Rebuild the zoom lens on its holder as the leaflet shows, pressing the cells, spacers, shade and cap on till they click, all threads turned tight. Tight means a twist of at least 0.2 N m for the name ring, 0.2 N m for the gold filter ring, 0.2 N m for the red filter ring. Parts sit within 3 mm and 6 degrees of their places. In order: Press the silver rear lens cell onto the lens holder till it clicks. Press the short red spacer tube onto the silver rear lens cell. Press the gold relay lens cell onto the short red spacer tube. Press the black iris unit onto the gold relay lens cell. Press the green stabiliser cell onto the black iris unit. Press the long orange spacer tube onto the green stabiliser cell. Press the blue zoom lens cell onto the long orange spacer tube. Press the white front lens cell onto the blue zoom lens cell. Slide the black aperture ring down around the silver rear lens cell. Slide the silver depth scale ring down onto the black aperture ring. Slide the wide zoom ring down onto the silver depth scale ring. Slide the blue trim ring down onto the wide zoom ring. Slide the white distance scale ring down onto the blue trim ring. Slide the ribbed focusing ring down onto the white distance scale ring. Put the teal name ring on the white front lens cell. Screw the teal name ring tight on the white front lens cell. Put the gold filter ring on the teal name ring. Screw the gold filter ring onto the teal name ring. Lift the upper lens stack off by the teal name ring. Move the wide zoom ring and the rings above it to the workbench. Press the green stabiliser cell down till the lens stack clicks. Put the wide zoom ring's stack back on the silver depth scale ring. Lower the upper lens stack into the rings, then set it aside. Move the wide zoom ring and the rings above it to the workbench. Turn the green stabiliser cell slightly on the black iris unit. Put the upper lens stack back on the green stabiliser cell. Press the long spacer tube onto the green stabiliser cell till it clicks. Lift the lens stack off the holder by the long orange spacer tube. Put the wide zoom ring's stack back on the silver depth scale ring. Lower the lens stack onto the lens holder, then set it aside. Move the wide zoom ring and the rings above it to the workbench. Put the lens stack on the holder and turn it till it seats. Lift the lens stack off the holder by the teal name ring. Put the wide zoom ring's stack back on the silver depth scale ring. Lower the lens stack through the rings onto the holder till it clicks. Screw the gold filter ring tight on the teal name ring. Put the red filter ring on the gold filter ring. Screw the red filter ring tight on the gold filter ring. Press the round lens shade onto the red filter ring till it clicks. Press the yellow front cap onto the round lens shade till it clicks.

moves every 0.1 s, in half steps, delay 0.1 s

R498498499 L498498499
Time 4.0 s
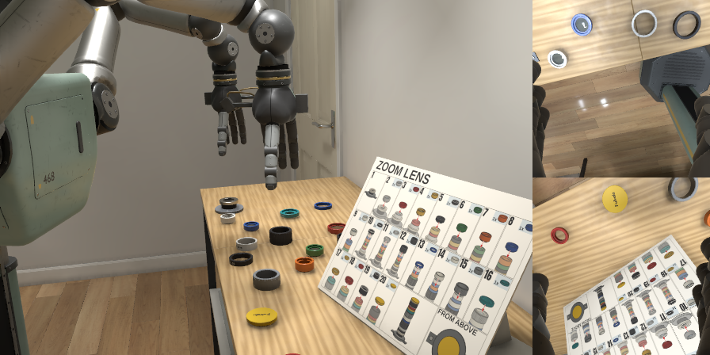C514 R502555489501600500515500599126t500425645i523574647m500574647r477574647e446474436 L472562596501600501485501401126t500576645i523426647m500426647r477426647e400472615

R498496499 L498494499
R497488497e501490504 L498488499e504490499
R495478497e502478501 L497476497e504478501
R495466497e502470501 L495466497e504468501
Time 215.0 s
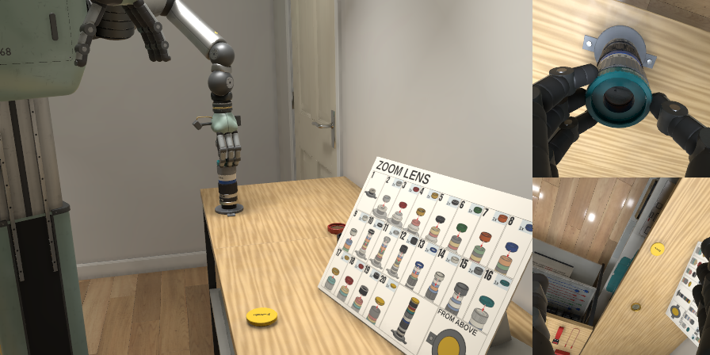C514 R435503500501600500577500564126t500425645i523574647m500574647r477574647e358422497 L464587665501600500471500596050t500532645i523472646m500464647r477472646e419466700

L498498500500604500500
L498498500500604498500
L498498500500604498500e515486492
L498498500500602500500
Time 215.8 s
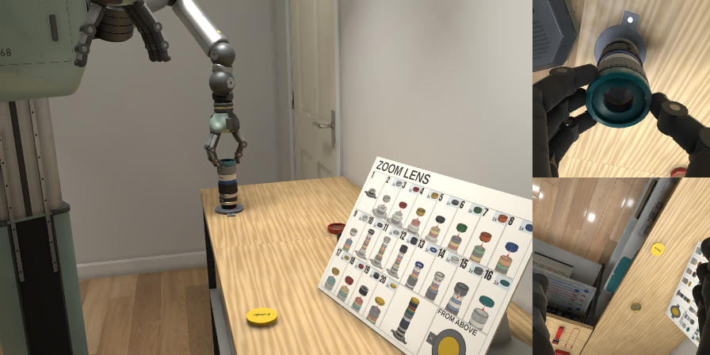C514 R435503500500600500577500564126t500425645i523574647m500574647r477574647e358422497 L464587664501600500596499529050t500532645i523472646m500464647r477472646e426458696

L496498499500602500500e520488489
L496498501500602500500
L496498501500602498500e514490490
L496498501500604498500
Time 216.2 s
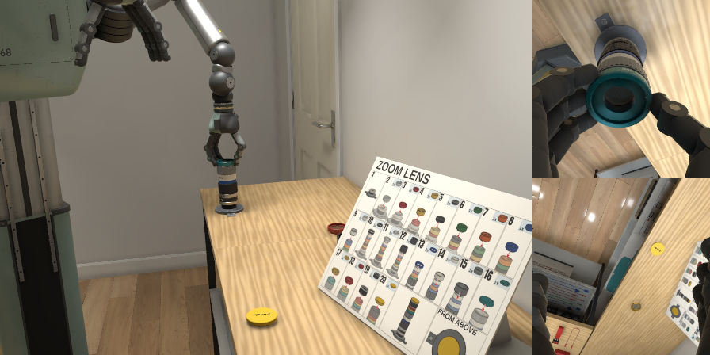C514 R435502500500600500577500564126t500425645i523574647m500574647r477574647e358422498 L464587664500600500588500453050t500532645i523472646m500465647r477472646e429455694

L496498501500604500500e513490493
L496498501500604500500
L496498501500602498500
L496498501500596498500e516490488
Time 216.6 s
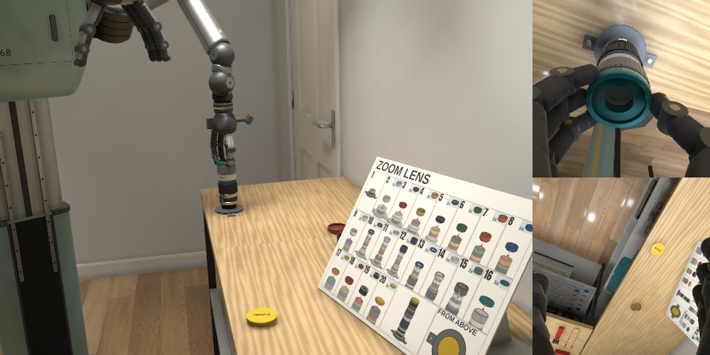C514 R435502500501600500577500564126t500425645i523574647m500574647r477574647e358422498 L464587663500600500529500404050t500532645i523473646m500465647r477472646e432452692

L496498501500558500500
L496498501500520500500
hold
hold
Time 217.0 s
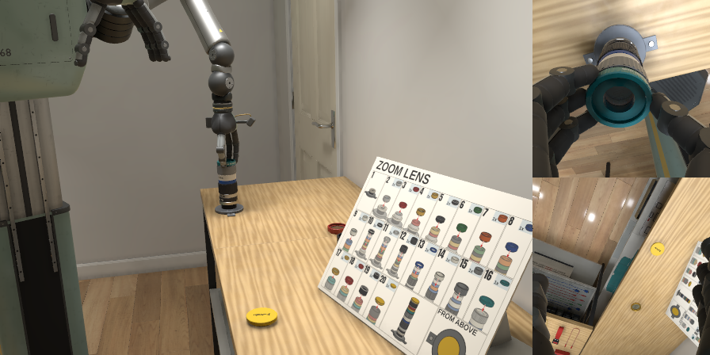C514 R435503500501600500577500564126t500425645i523574647m500574647r477574647e358422498 L464587663500600500483500401050t500532645i523472646m500465647r477472646e434450690

L498498500500498500500t500488497i500505499m500509499r500505499
Lt500496500i500502500m500503500r500502500
L498498500500496500500t500501500i500499500m500499500r500499500
L498498500500494500500
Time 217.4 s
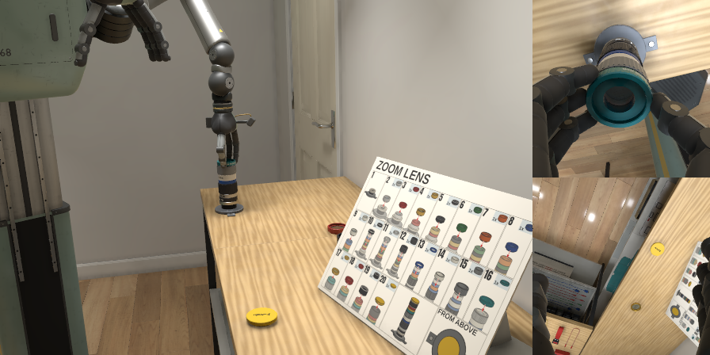C514 R435502500501600500577500564126t500425645i523574647m500574647r477574647e358422498 L464587663500600500484500401051t500533645i523472646m500464647r477472647e434450690

L498498500500484498500i500499500m500499500r500499500
L498498499500470498500t500500499i500498500m500499500r500499500
L498498499500440500500t500502500i500497500m500497500r500497500e492512508
L498498500500414502500t500507500i500491500m500493500r500491500
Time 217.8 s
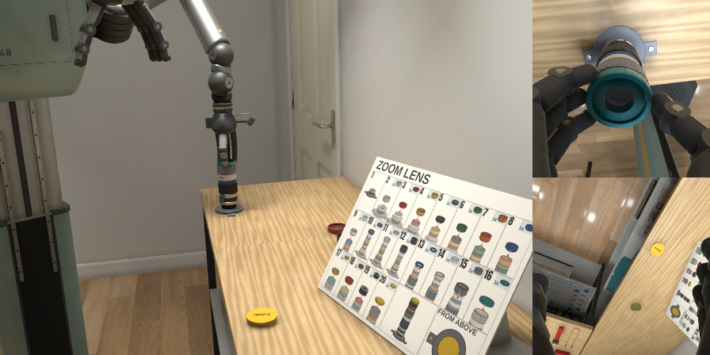C514 R435502500501600500577500564126t500425645i523574647m500574647r477574647e358422498 L464587663501600500502500400055t500535645i523471646m500462647r477470647e434451691

L498498500500402500500t500511500i500488500m500490500r500488500
L498496500500400500500t500509500i500489500m500492500r500489500e486514511
L496496501500400500500t500505500m500497500
L497498503500400500500m500501500e488516509
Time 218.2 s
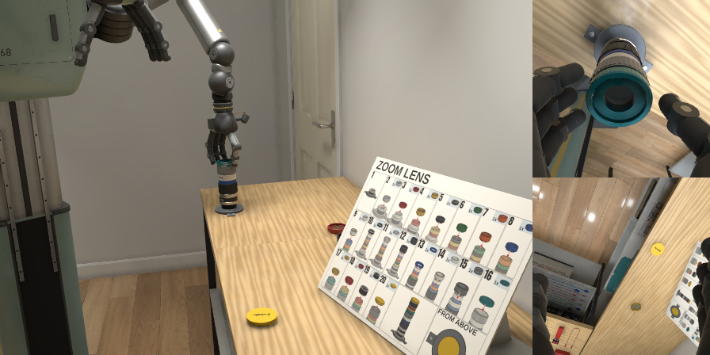C514 R435502500500600500577500564126t500425645i523574647m500574647r477574647e358422498 L464587663501600500569499428073t500544645i523459646m500453647r477459647e430453693

L497500503500400502500m500502500
L498498500500400500500m500503500e490518509
L498498500500400500500
L496498501500400500500e488518509
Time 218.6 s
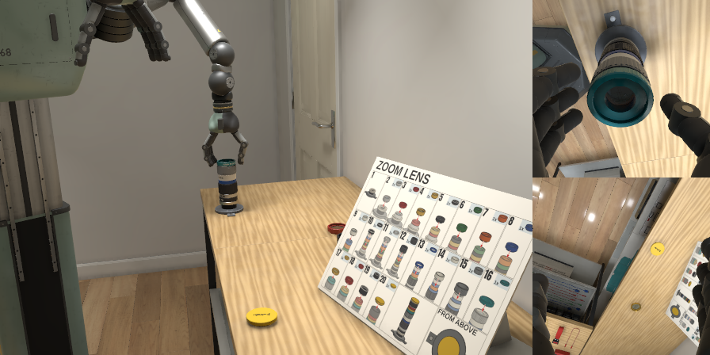C514 R435502500501600500577500564126t500425645i523574647m500574647r477574647e358422498 L464587664501600500600499496071t500544645i523458646m500455647r477457647e427456695

L494498501500400502500
L496498501500400500500e489520507
L496500501500400500500
L496498501500400500500e489520507
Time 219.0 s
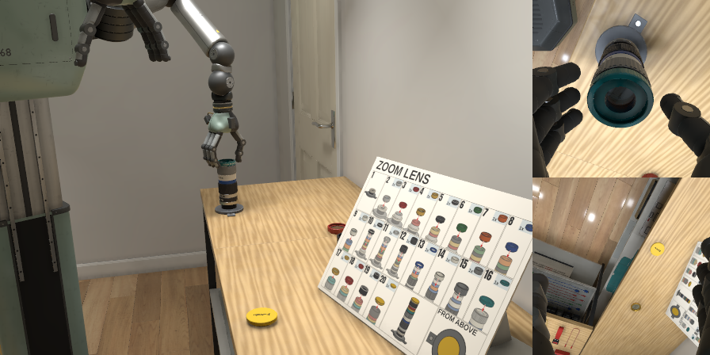C514 R435503500501600500577500564126t500425645i523574647m500574647r477574647e358422497 L464587664501600500575499566070t500544645i523458646m500456647r477457647e424459697

L496498501500400502500
L496498501500400500500e489520507
L496498501500402500500
L496498499500402500500e487520507
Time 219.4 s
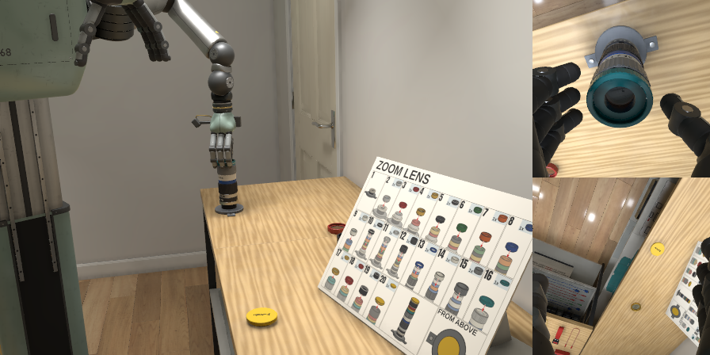C514 R435502500500600500577500564126t500425645i523574647m500574647r477574647e358422498 L464587664501600500508500600070t500544645i523458646m500456647r477457647e421463699

L496498499500402500500
L496498499500400500500t500498500i500502500m500501500r500502500e493522504
L498500499500400502500t500499500i500501500m500500499r500501500
L498500499500406500500t500495500i500503500m500502500r500503500e493520504
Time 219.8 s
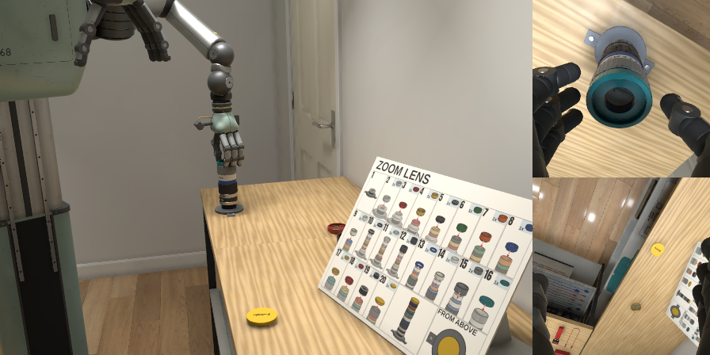C514 R435502500501600500577500564126t500425645i523574647m500574647r477574647e358422497 L463587664501600500438500578070t500544645i523458646m500456647r477458647e418467700

L498498499500442500500t500499500i500501500m500501500r500501500
L496498501500480500500t500498500i500501500m500501500r500501500
Lt500501500m500502500
hold
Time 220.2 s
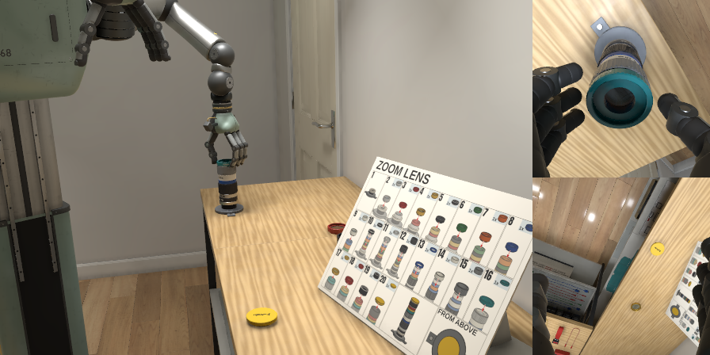C514 R435502500501600500577500564126t500425645i523574647m500574647r477574647e358422498 L463587664501600500414500552066t500542645i523459646m500458647r477459647e417470701

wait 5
Lt500497500i500504500m500503500r500503500
L498498500500502500500t500493500i500507500m500507500r500507500
L498498500500504500500t500490500i500510500m500510500r500510500
L498498500500504500500t500488500i500511500m500512500r500512500
Lt500498500i500501500m500501500r500500499
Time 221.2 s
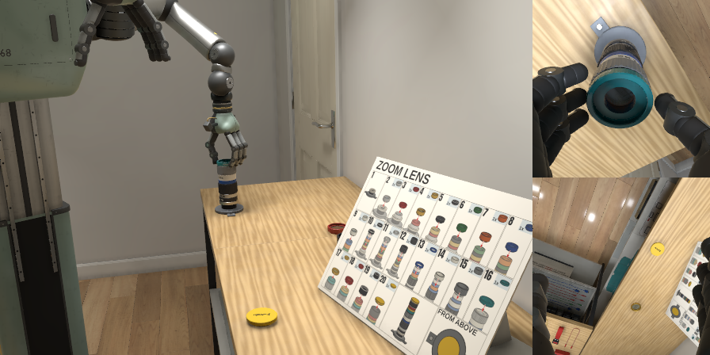C514 R435502500501600500577500564126t500425645i523574647m500574647r477574647e358422498 L463587664500600500415500553058t500539645i523464646m500463647r477463647e417469701

L496498501500504500500t500495498i500500499m500503499r500500499
L496498501500514500500t500489497i500501499m500507498r500501499
L496498501500528498500t500487497i500504499m500509498r500504499
L498498500500554498500t500486497i500507499m500513498r500507499e504492499
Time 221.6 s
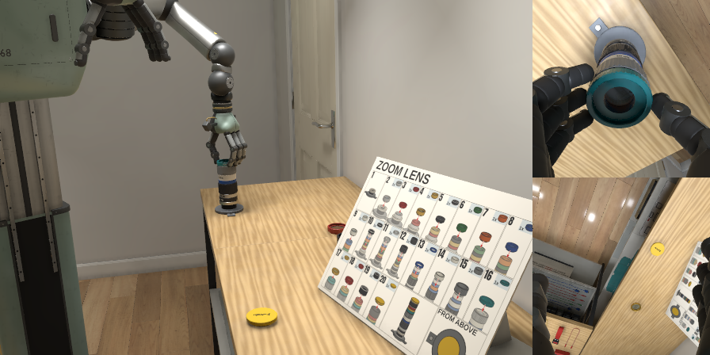C514 R435502500501600500577500564126t500425645i523574647m500574647r477574647e358422498 L463587664500600500419500558052t500534645i523469646m500464647r477468646e417469701

L498498500500576500500t500486497m500515497r500507499
L498498500500584500500i500505499e515488494
L498498499500586500500t500486497m500515498
L498498499500586498500i500504500e515488492
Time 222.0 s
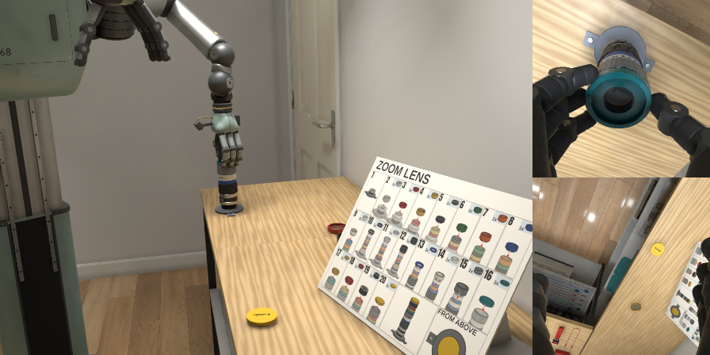C514 R435503500501600500577500564126t500425645i523574647m500574647r477574647e358422497 L463587664500600500457500590050t500532644i523472646m500464647r477472646e419466700

L498498500500588498500
L498498500500586500500e513490495
L498500500500586500500
L498498500500590500500
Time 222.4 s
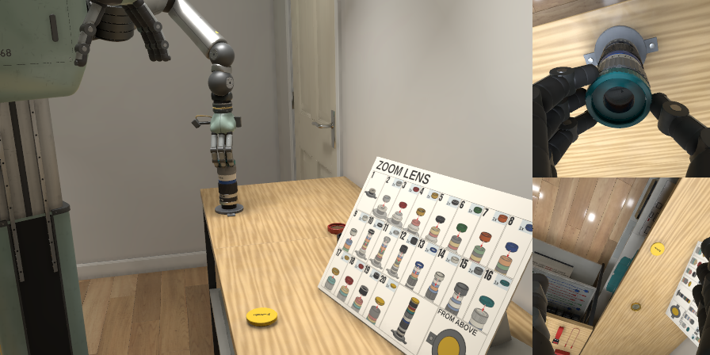C514 R435502500501600500577500564126t500425645i523574647m500574647r477574647e358422498 L464587664501600500522499598050t500533644i523473646m500465647r477472646e422463699

L498498499500592500500e513488495
L498498499500592498500
L498498500500594498500
L498498499500596500500e519486491
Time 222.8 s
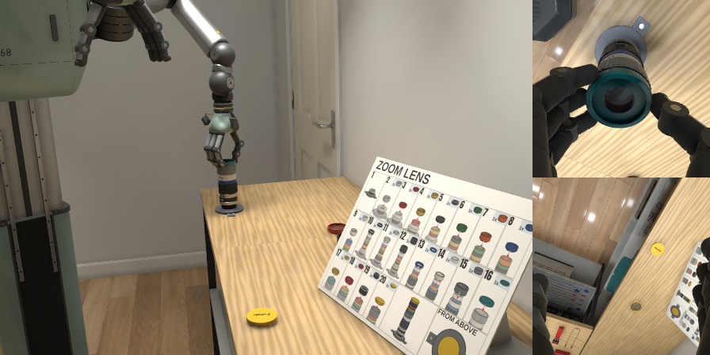C514 R435503500500600500577500564126t500425645i523574647m500574647r477574647e358422498 L464587664501600500579499562050t500533644i523473646m500465647r477472646e424460697

L498498499500600500500
L498498499500604498500e514488490
L496498499500602498500
L496498501500576500500i500505499r500503500
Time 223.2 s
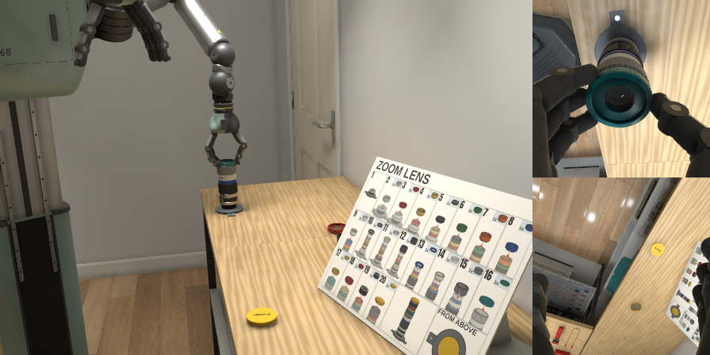C514 R435502500501600500577500564126t500425645i523574647m500574647r477574647e358422497 L464587664500600500600500501050t500533644i523472646m500465647r477473646e428457695

L498498500500552500500
L498498500500540500500e504500499
L496498501500538498500
L496498501500536498500
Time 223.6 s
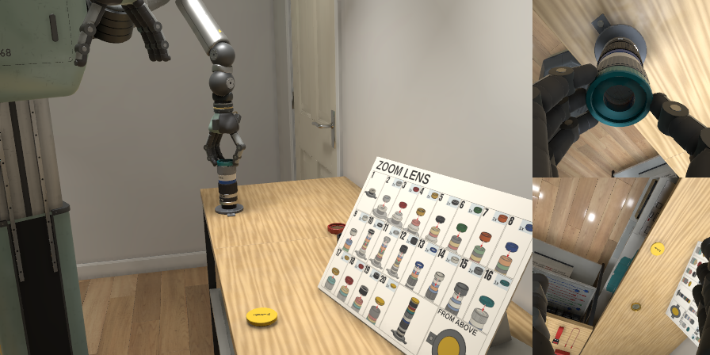C514 R435502500501600500577500564126t500425645i523574647m500574647r477574647e358422498 L464587663500600500586500448050t500533644i523472646m500465647r477473646e430455694

L498498500500542500500
L498498500500566500500
L498498500500588498500e514492490
L498498499500576498500
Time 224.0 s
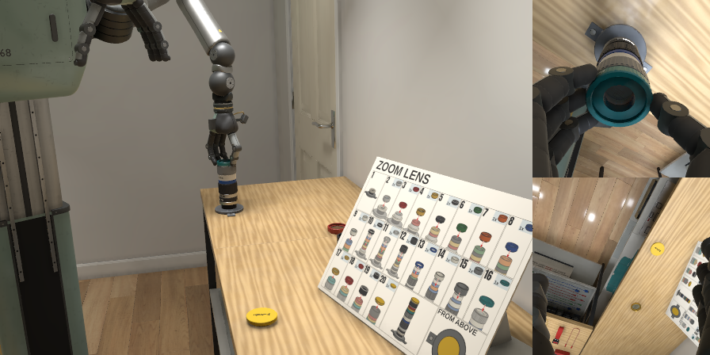C514 R435502500501600500577500564126t500425645i523574647m500574647r477574647e358422498 L464587663500600500567500426050t500533644i523472646m500465647r477473646e431453693

L496498501500468500500
hold
hold
hold
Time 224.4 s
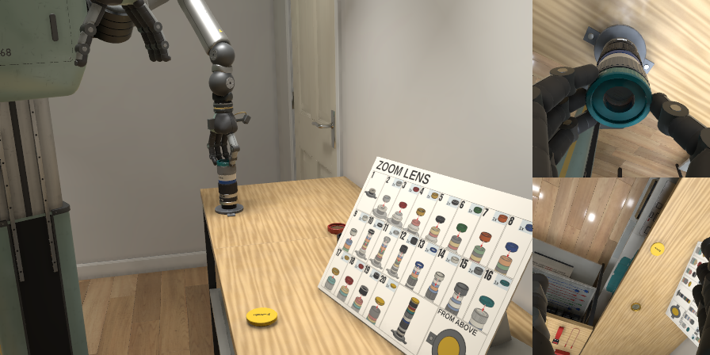C514 R435503500500600500577500564126t500425645i523574647m500574647r477574647e358422498 L464587663500600500558500419050t500533644i523473646m500465647r477472646e432453692

hold
Lt500492499i500503500m500508499r500502500
Lt500499500i500501500m500501500r500501500
Lt500501500i500499500m500499500r500499500
hold
Lt500501500i500499500m500499500r500498500
Li500498500m500499500
Lt500504500i500495500m500495500r500495500
Lt500505500i500492500m500496500r500493500
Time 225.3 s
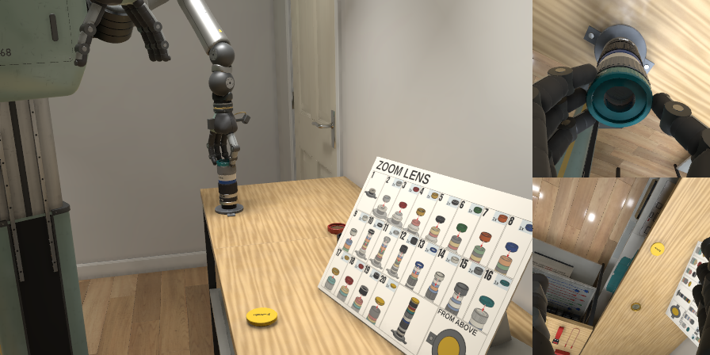C514 R435502500501600500577500564126t500425645i523574647m500574647r477574647e358422498 L464587663500600500558500419054t500535645i523471646m500463647r477470646e432453692

hold
Lt500502500m500500499
L497484497500498500500t500502500i500496500m500499499r500496500
L499456488500492500500t500505500i500494500m500496500r500494500
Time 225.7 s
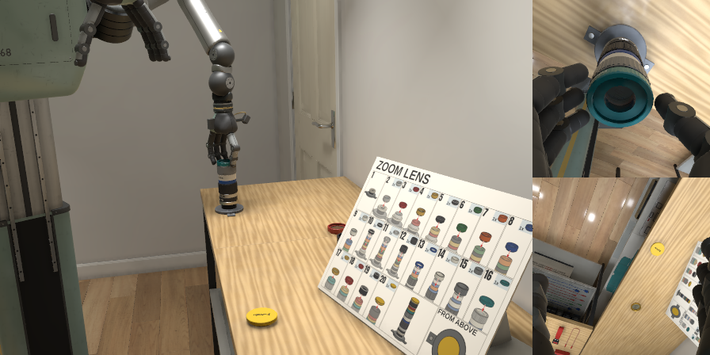C514 R435502500501600500577500564126t500425645i523574647m500574647r477574647e358422498 L464587663500600500558500419062t500539645i523464646m500460647r477464646e432453692

L499444461500478500500t500506500i500493500m500495500r500493500e484484500
L500458422500458502500m500497500e514510499
L503478392500444502500
L505498384500438502500m500501500
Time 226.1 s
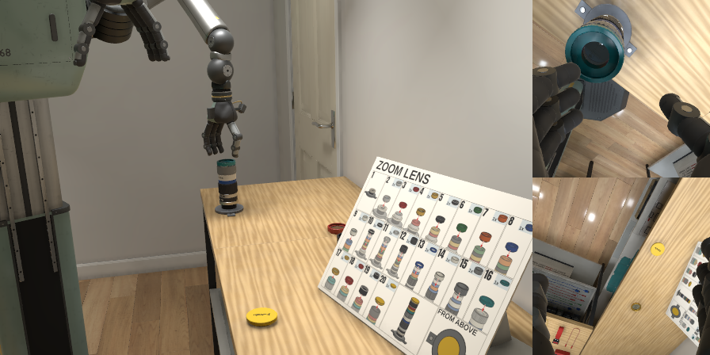C514 R435502500501600500577500564126t500425645i523574647m500574647r477574647e358422498 L464577651500600500575500434070t500544645i523457646m500456647r477457646e430451692

L507512383502436500500
L505520384502436500500
L503524384502436500500
L502524387502438500500
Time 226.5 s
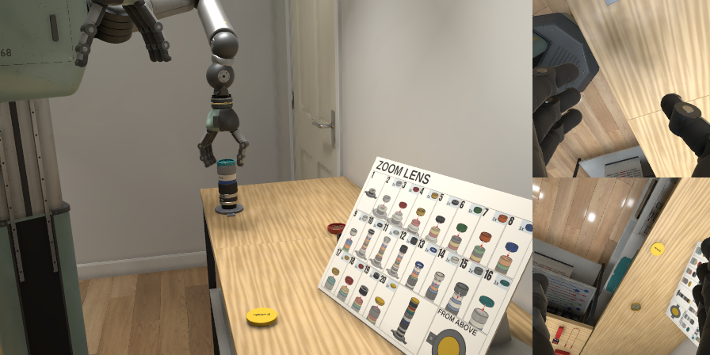C514 R436503500500600500577500564126t500425645i523574647m500574647r477574647e358422498 L466581625500600500597500477070t500545645i523457646m500457647r477457646e450463685

L502526387500438500500
L502526387500438500500
L504526388502438500500
L504526386501436498500
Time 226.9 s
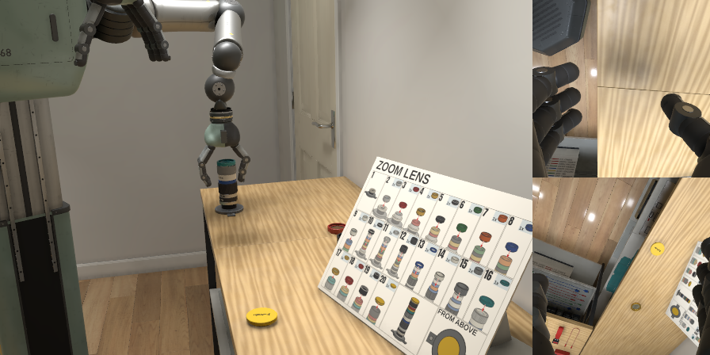C514 R435502500501600500577500564126t500425645i523574647m500574647r477574647e358422497 L467586603499600500598501518070t500545645i523457646m500457647r477457646e469482669

L504526386501438498500e548570392
L504526386500438500500e539556386
L503526384500436500500e534534377
L502526387501436498500e530514376
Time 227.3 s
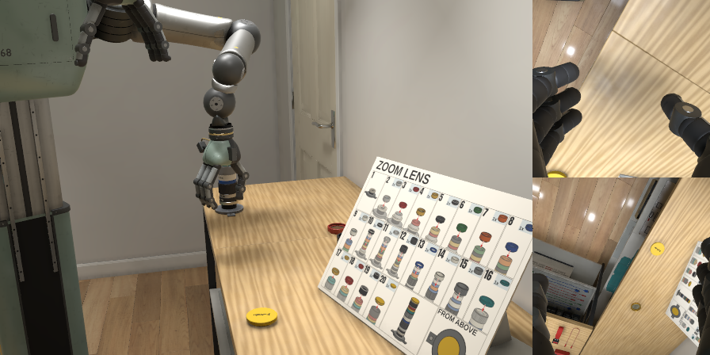C514 R435503500501600500577500564126t500425645i523574647m500574647r477574647e358422498 L469593574499600500575501566070t500545645i523457646m500457647r477457646e480498645

L504524386501436498500e521504374
L506524388500438498500e509508381
L506524386500438498500e497518385
L502526388500438498500e488522388
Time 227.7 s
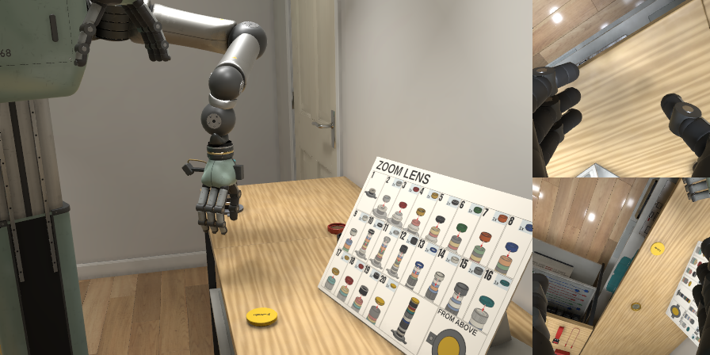C514 R435502500501600500577500564126t500425645i523574647m500574647r477574647e358422498 L470598551500600500541500591070t500545645i523457646m500457647r477457646e485500618

L504524388500438498500e479516388
L505524384500438498500e470514384
L506524386500440498500
L503524392500442498500
